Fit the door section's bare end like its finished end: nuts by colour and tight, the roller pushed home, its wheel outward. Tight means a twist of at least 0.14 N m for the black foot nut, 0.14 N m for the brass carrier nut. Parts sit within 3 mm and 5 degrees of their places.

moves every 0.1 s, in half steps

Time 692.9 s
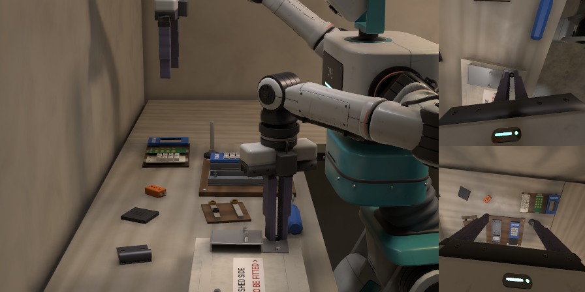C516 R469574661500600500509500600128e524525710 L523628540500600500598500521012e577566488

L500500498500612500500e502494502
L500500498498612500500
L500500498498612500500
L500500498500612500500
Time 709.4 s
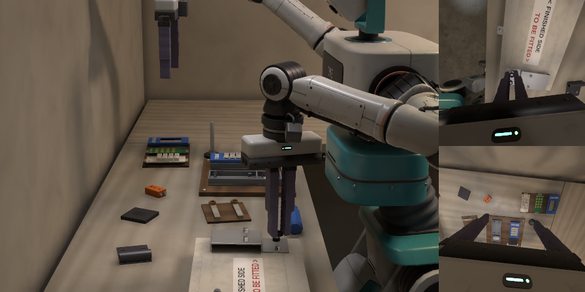C516 R469574661500600500509500600128e524525710 L523622531499600500403499474012e583569488

L498510500
L500510500
L500510500
L498512500502500498500
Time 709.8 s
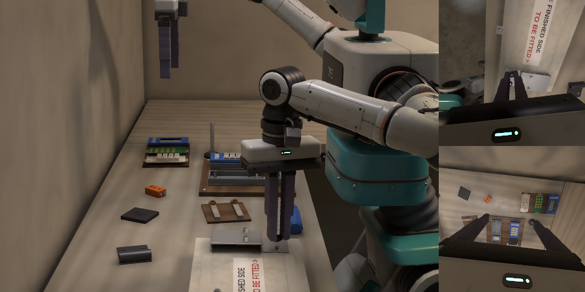C516 R469574661500600500509500600128e524525710 L523624530500600500403499475012e583570488

L498512500
L500510500500500500500
L500510500
L500510500
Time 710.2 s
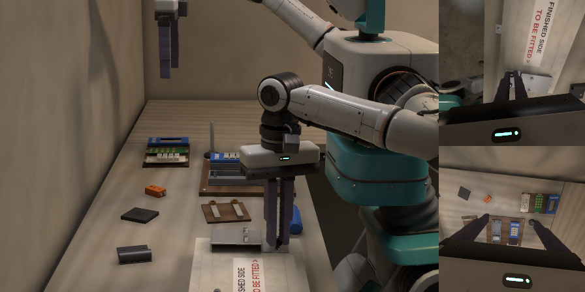C516 R469574661500600500509500600128e524525710 L522626530500600500403500475012e583570488

L500508502
hold
L500502500
hold
hold
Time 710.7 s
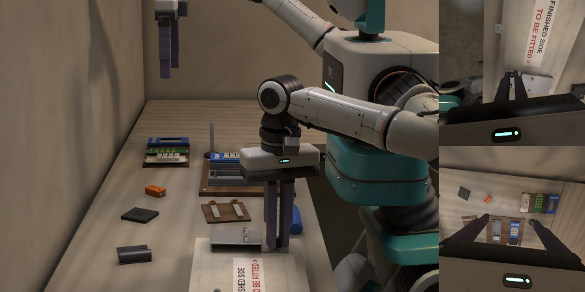C516 R469574661500600500509500600128e524525710 L522627530500600500403500475012e583570488

L500502500500546500500
L500502500500592500500
L500502500500610500500
L500502500500612500500
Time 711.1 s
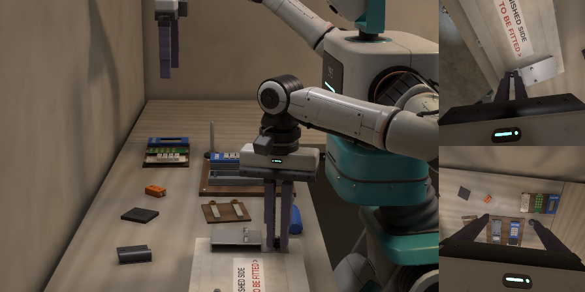C516 R469574661500600500509500600128e524525710 L522627530500600500407500537012e583570488

L500502500500614500500
L500502500500614500500
L500502500500614500500
L500502500500614500500
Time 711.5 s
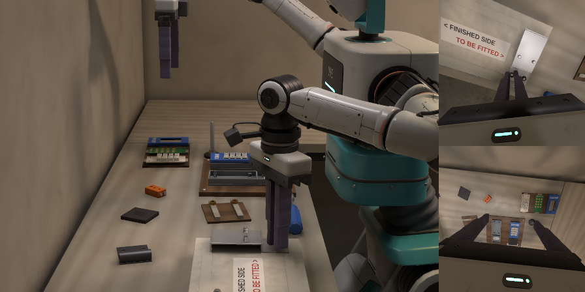C516 R469574661500600500509500600128e524525710 L522627530500600500466500594012e583570488

L500502500500612500500
L500502500500612500500
L500502500500614500500
L500500500500614500500
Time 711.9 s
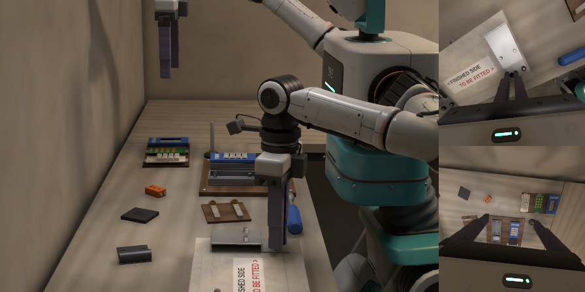C516 R469574661500600500509500600128e524525710 L522627531500600500547500588012e583570488

L500500500500612500500
L500500500500612500500
L500500500500612500500
L500500500500612500500
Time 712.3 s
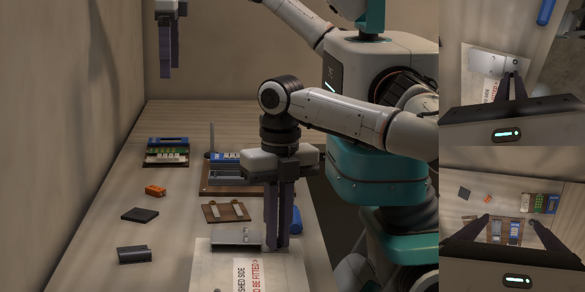C516 R469574661500600500509500600128e524525710 L522627531500600500597500524012e583570488

L500500500500612500500
L500500500500612500500
L500500500500610500500
L500500500500610500500
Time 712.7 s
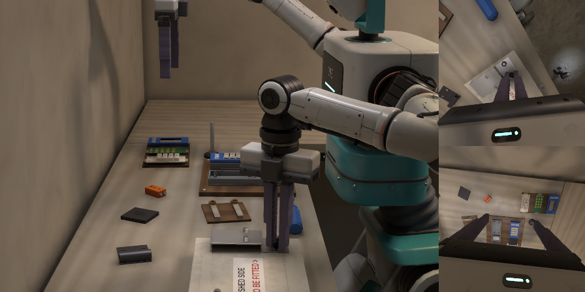C516 R469574661500600500509500600128e524525710 L522627531500600500583500445012e583570488

L500500500500612500500
L500500500500612500500
L500500500500612500500
L500500500500608500500
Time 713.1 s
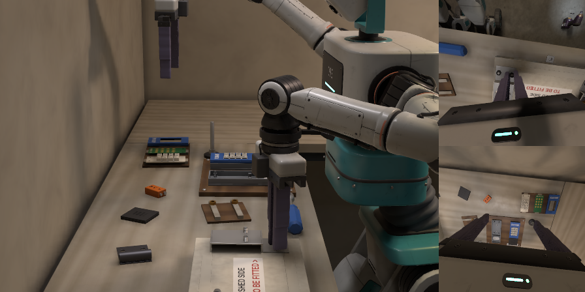C516 R469574661500600500509500600128e524525710 L522627531500600500525500403012e583570488

L500500500500590500500
L500500500500566500510
L500498500500536500509
L500498500500512500500
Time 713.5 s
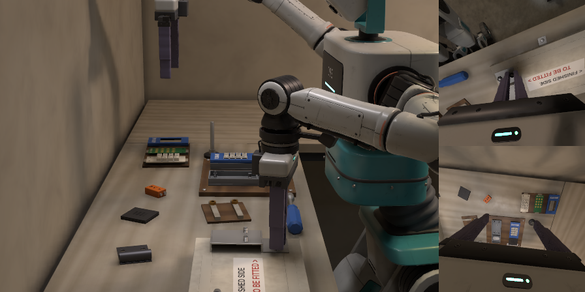C516 R469574661500600500509500600128e524525710 L522627531500600500474500403012e583570488

L500498500500502500500
hold
hold
L500502500500492500500
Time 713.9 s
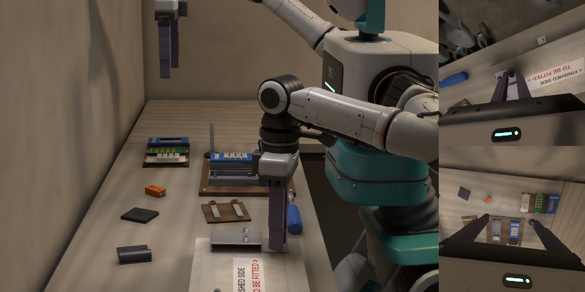C516 R469574661500600500509500600128e524525710 L522627530500600500474500403021e583570488

L500502500500454500500
L500500500500412500500
L500500500500392500500
L500500500500388500500
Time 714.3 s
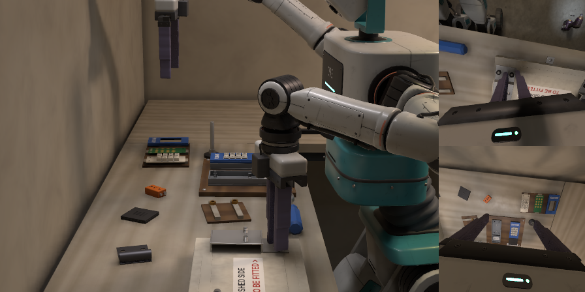C516 R469574661500600500509500600128e524525710 L522627530500600500537500407021e583570488

L500500500500388500500
L500500500500388500500
L500500500500388500500
L500500500500388500500
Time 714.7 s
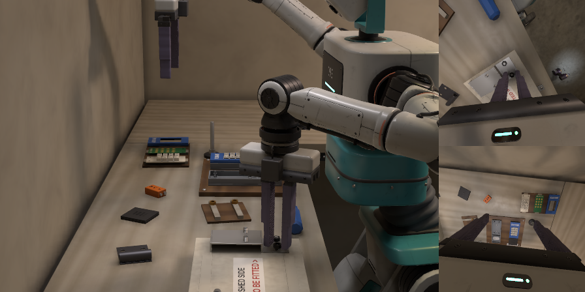C516 R469574661500600500509500600128e524525710 L522627530500600500594500466021e583570488

L500500500500390500500
L500500500500390500500
L500500500500388500500
L500500500500388500500
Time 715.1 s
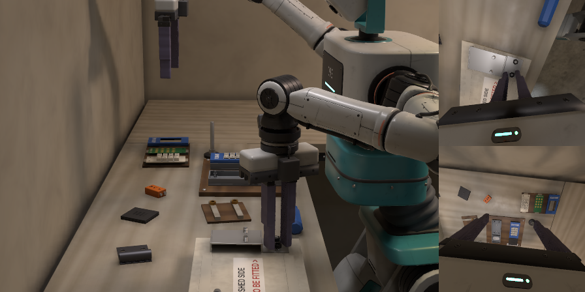C516 R469574661500600500509500600128e524525710 L522627530500600500589500547021e583570488

L500500500500388500500
L500500500500388500500
L500500500500388500500
L500500500500388500500
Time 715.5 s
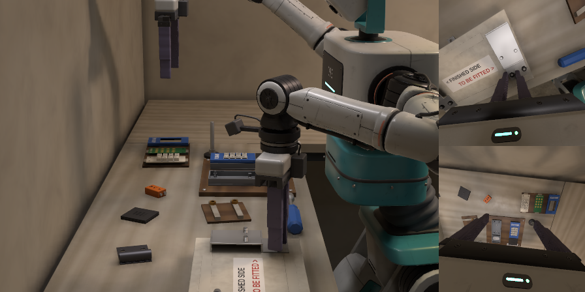C516 R469574661500600500509500600128e524525710 L522627530501600500525500597021e583570488

L500500500500388500500
L500500500500388500500
L500500500500390500500
L500500502498390500500
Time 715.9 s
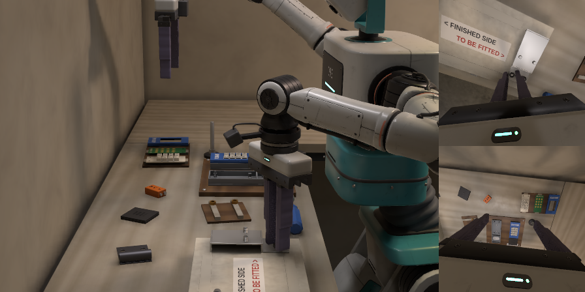C516 R469574661500600500509500600128e524525710 L522627530500600500445500583021e583571488

L500500502498388500500
L500500500500388500500
L500500498500388500500
L500500500500392500500
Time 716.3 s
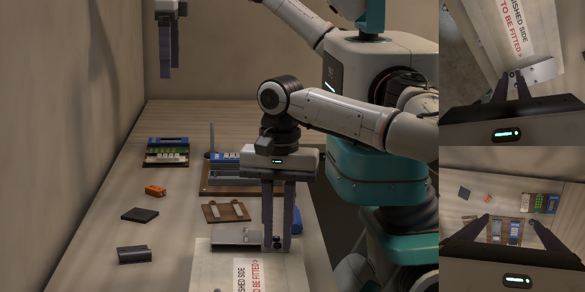C516 R469574661500600500509500600128e524525710 L522627530500600500401500515021e583571488

L500500500500410500500
L500500500500434500500
L500500500500464500500
hold
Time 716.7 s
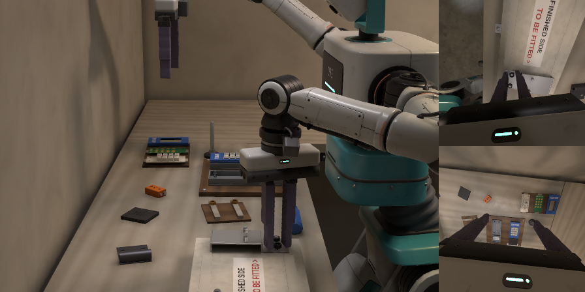C516 R469574661500600500509500600128e524525710 L522627531500600500403500474021e583571488

hold
L500500500500500500479
hold
hold
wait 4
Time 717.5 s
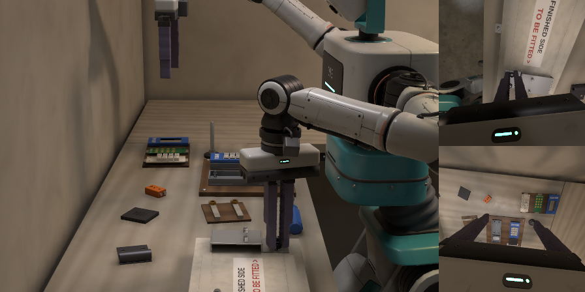C516 R469574661500600500509500600128e524525710 L522627531500600500403500474012e583571488

hold
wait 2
L500500500500546500500
L500500500500594500500
L500500500500612500500
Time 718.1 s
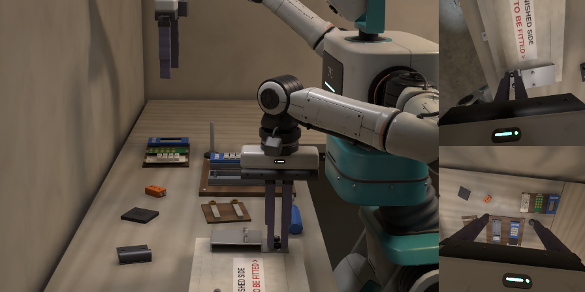C516 R469574661500600500509500600128e524525710 L522627531500600500402500518012e583571488

L500500500500612500500
L500500500500610500500
L500500500500610500500
L500500500500612500500
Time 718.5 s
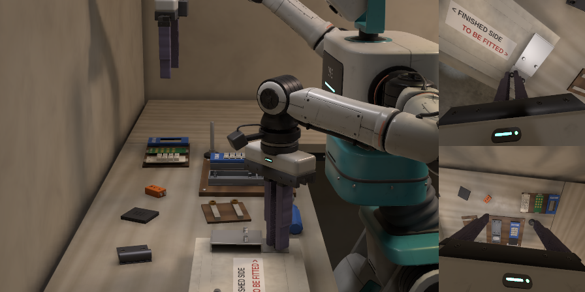C516 R469574661500600500509500600128e524525710 L522627531500600500447500585012e583571488

L500500500500612500500
L500500500500612500500
L500500500500612500500
L500500500500612500500
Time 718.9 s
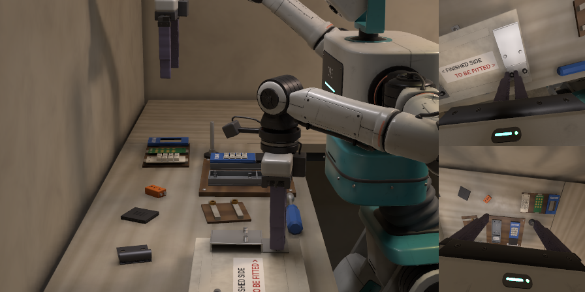C516 R469574661500600500509500600128e524525710 L522627530500600500528500596012e583571488

L500500500502612500500
L500500500502612500500
L500500500500612500500
L500500500500612500500
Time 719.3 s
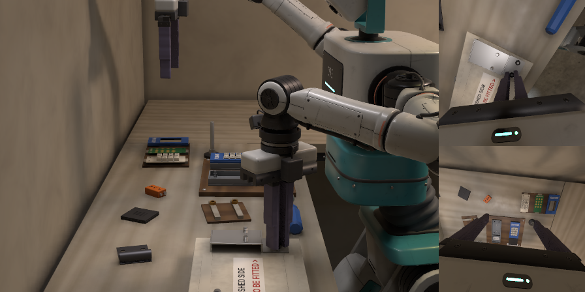C516 R469574661500600500509500600128e524525710 L522627530500600500590500543012e583571488

L500500500500610500500
L500500500500610500500
L500500500500612500500
L500500500500612500500
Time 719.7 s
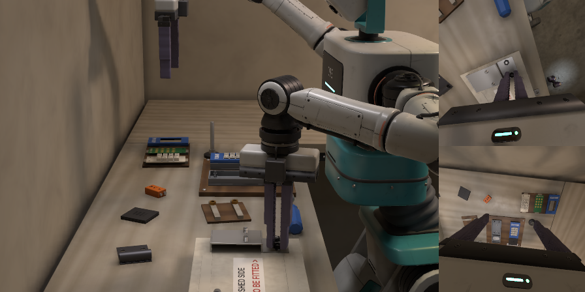C516 R469574661500600500509500600128e524525710 L522627530500600500593500463012e583571488

L500500500500612500500
L500500500500612500500
L500500500500612500500
L500500500500612500500
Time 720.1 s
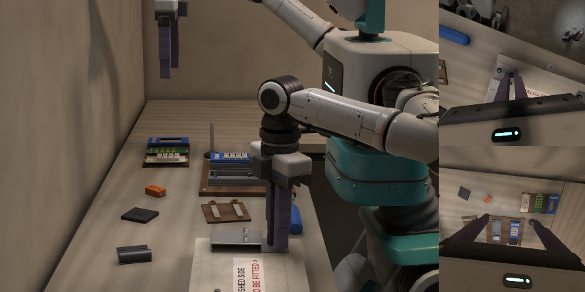C516 R469574661500600500509500600128e524525710 L522627530500600500534500406012e583571488

L500500500500608500500
L500500500500590500500
L500500500500566500510
L500500500500536500509
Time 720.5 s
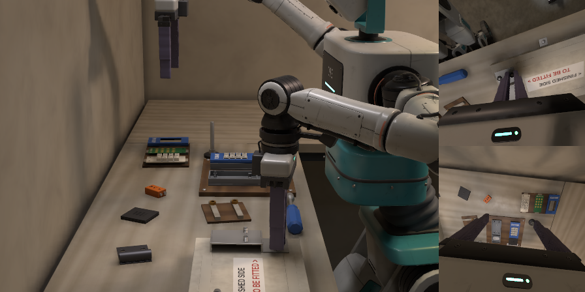C516 R469574661500600500509500600128e524525710 L522627531500600500476500403012e583571488

hold
hold
hold
hold
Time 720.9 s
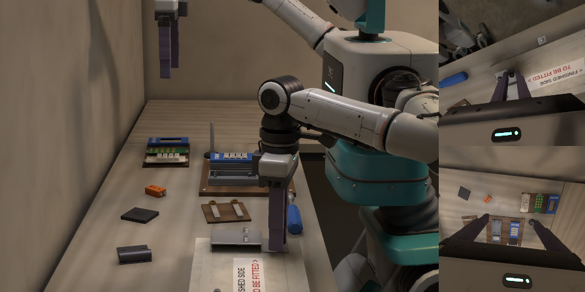C516 R469574661500600500509500600128e524525710 L522627530500600500474500404021e583571488

L500500500500492500500
L500500500500454500500
L500500500500412500500
L500500500500392500500
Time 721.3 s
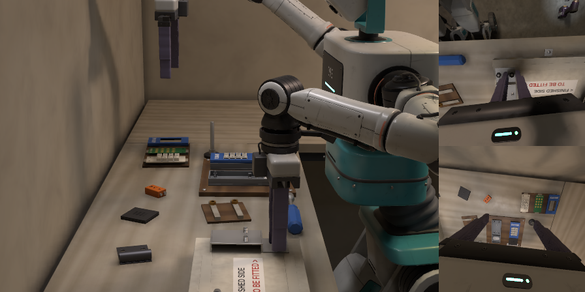C516 R469574661500600500509500600128e524525710 L522627530500600500517500402021e583571488

L500500500500390500500
L500500500500388500500
L500500500500388500500
L500500500500388500500
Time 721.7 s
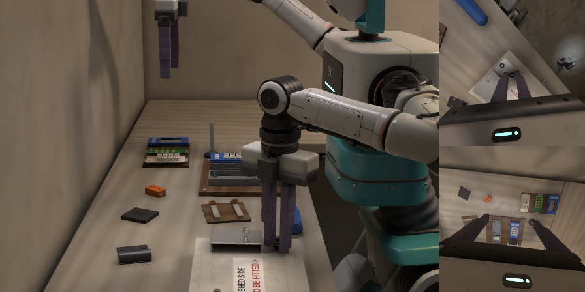C516 R469574661500600500509500600128e524525710 L522627530500600500585500447021e583571488

L500500500500388500500
L500500500500388500500
L500500500500388500500
L500500500500390500500
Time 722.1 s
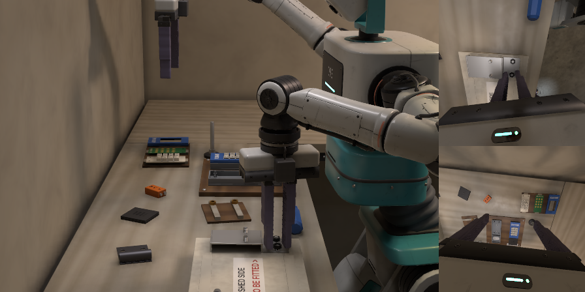C516 R469574661500600500509500600128e524525710 L522627530500600500596500527021e583571488

L500500500500390500500
L500500500500388500500
L500500500500388500500
L500500500500388500500
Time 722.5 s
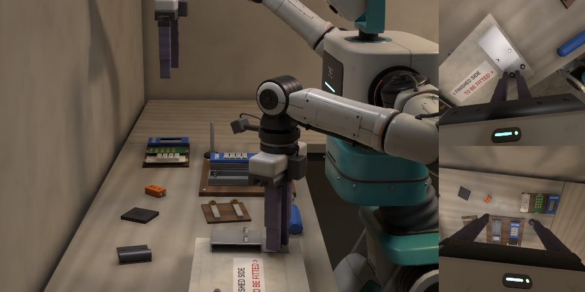C516 R469574661500600500509500600128e524525710 L522627530501600500545500590021e583571488

L500500500500388502500
L500500500500388502500
L500500500500388500500
L500500500500388498500
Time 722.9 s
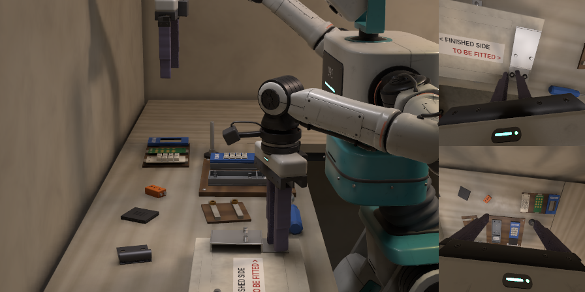C516 R469574661500600500509500600128e524525710 L522627530500600500463500593021e584571488

L500500502500390500500
L500500502500390500500
L500500500500388500500
L500500500500388500500
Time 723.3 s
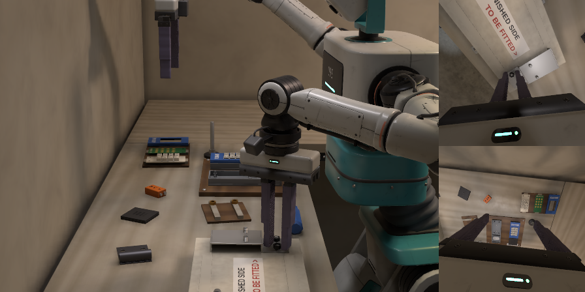C516 R469574661500600500509500600128e524525710 L522627531500600500406500535021e583571488

L500500500500392500500
L500500500500410498500
L500500500500434498500
L500500500500464500500
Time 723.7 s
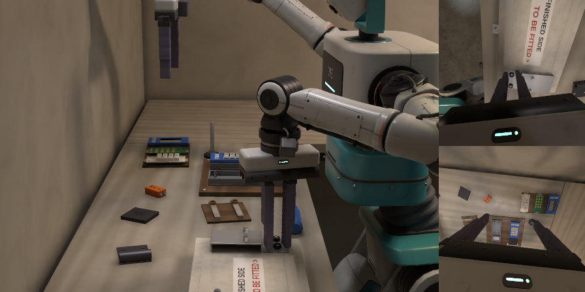C516 R469574661500600500509500600128e524525710 L522627531500600500403500476021e583571488

hold
hold
L500500500500500500479
hold
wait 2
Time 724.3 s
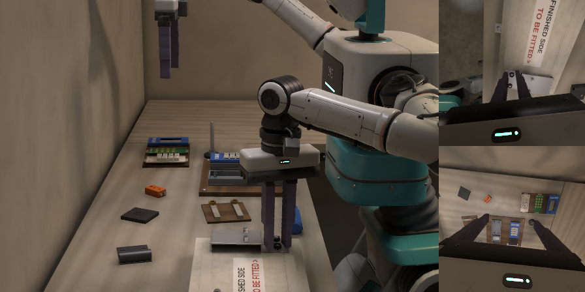C516 R469574661500600500509500600128e524525710 L522627531500600500403500474018e583571488

hold
hold
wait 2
L500500500500546500500
L500500500500594500500
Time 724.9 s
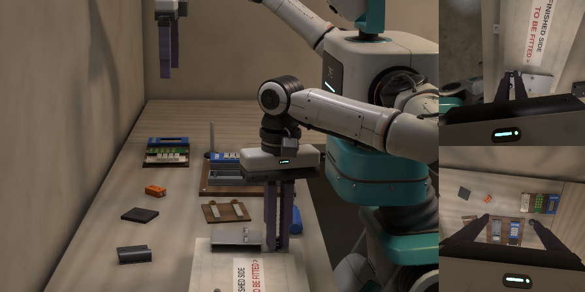C516 R469574661500600500509500600128e524525710 L522627531500600500401500487012e583571488

L500500500500610500500
L500500500500610500500
L500500500500612500500
L500500500500612500500
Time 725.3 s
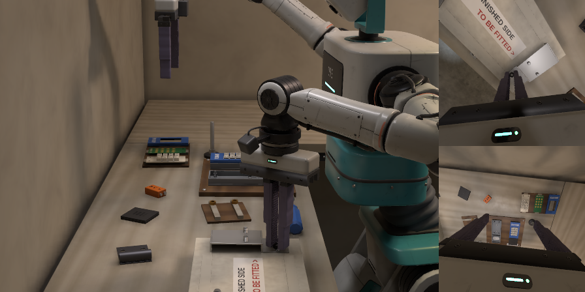C516 R469574661500600500509500600128e524525710 L522627531500600500424500565012e583571488

L500500500500612500500
L500500500500612500500
L500500500500612500500
L500500500500612500500
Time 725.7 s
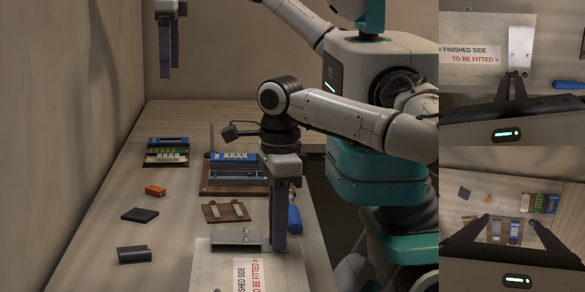C516 R469574661500600500509500600128e524525710 L522627531500600500497500600012e583571488

L500500500500612500500
L500500500500612500500
L500500500502612500500
L500500500502612500500
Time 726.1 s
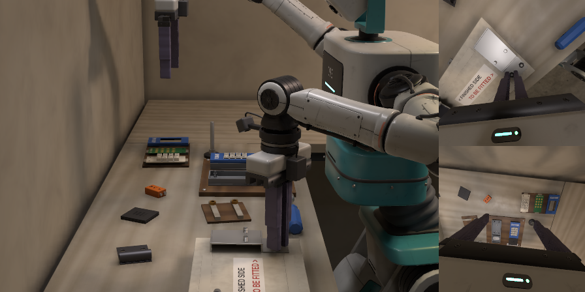C516 R469574661500600500509500600128e524525710 L522627530500600500572500569012e583571488

L500500500500610500500
L500500502500610500500
L500500502500612500500
L500500502500612500500
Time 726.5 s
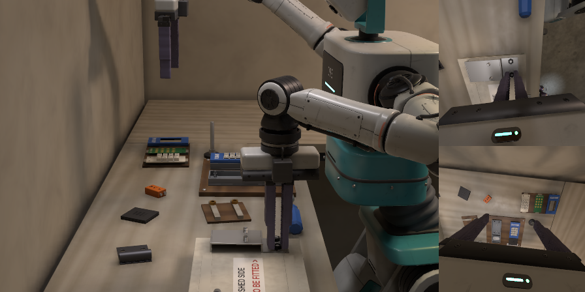C516 R469574661500600500509500600128e524525710 L522628530500600500600500493012e583571488

L500500502500612500500
L500500500500612500500
L500500500500612500500
L500500500500612500500
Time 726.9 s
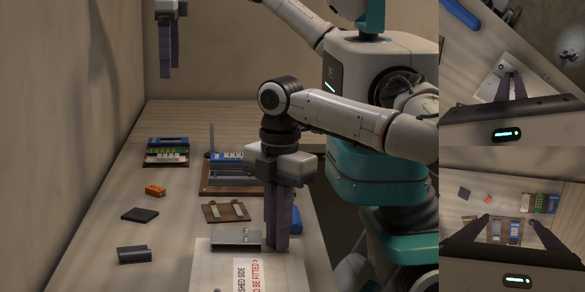C516 R469574661500600500509500600128e524525710 L522628530500600500562500421012e583571488

L500500500500612500500
L500500500500608500500
L500500500500590500500
L500500500500566500510
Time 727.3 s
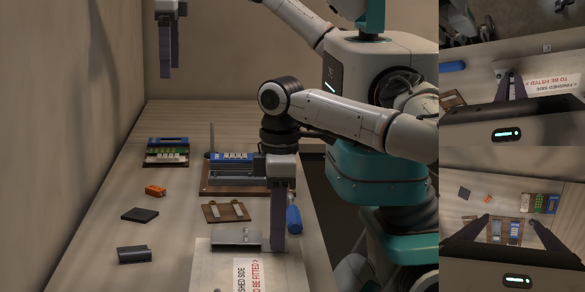C516 R469574661500600500509500600128e524525710 L522628531500600500489500401012e583571488

L500500500500536498509
hold
hold
hold
